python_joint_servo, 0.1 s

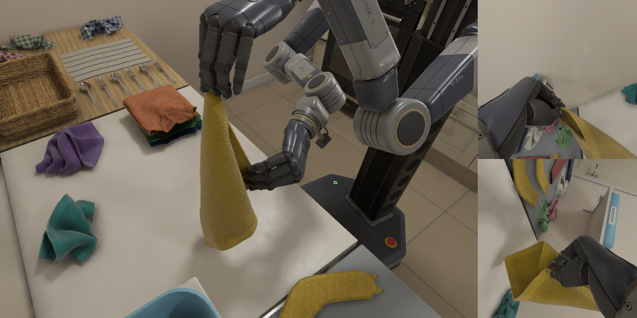R joints -10 48 -61 79 -12 -53 -19, 582 161 957, 89 -18 -41, 20 98 0, 0, tips 14 40 124, 22 50 126, 4 48 126, -13 47 121, -28 49 109. L joints 4 75 -29 83 -6 -102 35, 646 151 1188, 39 15 -91, -85 -31 -42, 0, tips 15 -42 125, 22 -54 127, 4 -48 124, -12 -47 121, -28 -49 109. Torso joints 558. Base. Camera 775 499 1415, -30 -63 -71, -90 44 0
right.servo_j([-0.167, 0.846, -1.062, 1.378, -0.204, -0.934, -0.328])
right.gripper.move(0.000)
right.move_thumb(0.014, 0.040, 0.124)
right.move_index(0.022, 0.050, 0.126)
right.move_middle(0.004, 0.048, 0.126)
right.move_ring(-0.013, 0.047, 0.121)
right.move_little(-0.028, 0.049, 0.109)
left.servo_j([0.073, 1.302, -0.511, 1.445, -0.104, -1.772, 0.612])
left.gripper.move(0.000)
left.move_thumb(0.015, -0.042, 0.125)
left.move_index(0.022, -0.054, 0.127)
left.move_middle(0.004, -0.048, 0.124)
left.move_ring(-0.012, -0.047, 0.121)
left.move_little(-0.028, -0.049, 0.109)
torso.move(0.558)
base.move(0.000, 0.000, 0.000)

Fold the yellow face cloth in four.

right.servo_j([-0.166, 0.846, -1.062, 1.377, -0.203, -0.932, -0.328])
right.move_thumb(0.021, 0.085, 0.097)
right.move_index(0.018, 0.024, 0.112)
right.move_middle(0.006, 0.034, 0.117)
left.servo_j([0.071, 1.303, -0.512, 1.441, -0.105, -1.770, 0.613])
left.move_thumb(0.022, -0.088, 0.096)
left.move_index(0.018, -0.024, 0.112)
left.move_middle(0.005, -0.038, 0.118)
base.move(0.010, 0.040, -0.107)
